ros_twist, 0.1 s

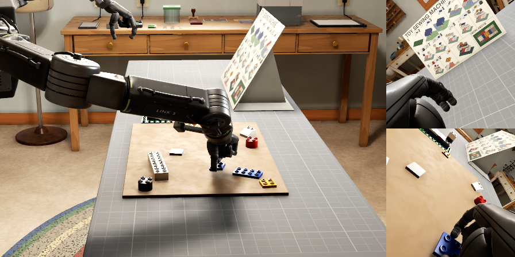R 538 -420 23, 2 3 -100, 53 85 4, 16, tips 14 19 91, 14 58 92, 5 38 53, -8 34 48, -18 34 44. L 483 338 203, 0 0 -100, -100 1 0, 44, tips 13 -11 104, 20 -67 105, 5 -67 105, -9 -34 55, -18 -32 50. Base. Camera 75 -1644 565, 30 90 -32, 95 -31 0

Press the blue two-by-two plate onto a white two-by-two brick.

right_twist: {linear: {x: -0.011, y: 0.161, z: 0.102}, angular: {x: 0.02, y: 0.08, z: 0.09}}
right_gripper: {position: 0.001}
right_thumb: {thumb_x: 0.000, thumb_y: 0.000, thumb_z: 0.000}
right_index: {index_x: 0.000, index_y: 0.000, index_z: 0.000}
right_middle: {middle_x: 0.000, middle_y: 0.000, middle_z: 0.000}
right_ring: {ring_x: 0.000, ring_y: 0.000, ring_z: 0.000}
right_little: {little_x: 0.000, little_y: 0.000, little_z: 0.000}
left_twist: {linear: {x: -0.001, y: -0.004, z: 0.002}, angular: {x: 0.00, y: 0.00, z: 0.00}}
left_gripper: {position: 0.044}
left_thumb: {thumb_x: 0.000, thumb_y: 0.000, thumb_z: 0.000}
left_index: {index_x: 0.000, index_y: 0.000, index_z: 0.000}
left_middle: {middle_x: 0.000, middle_y: 0.000, middle_z: 0.000}
left_ring: {ring_x: 0.000, ring_y: 0.000, ring_z: 0.000}
left_little: {little_x: 0.000, little_y: 0.000, little_z: 0.000}
cmd_vel: {linear: {x: 0.000, y: 0.000}, angular: {z: 0.00}}
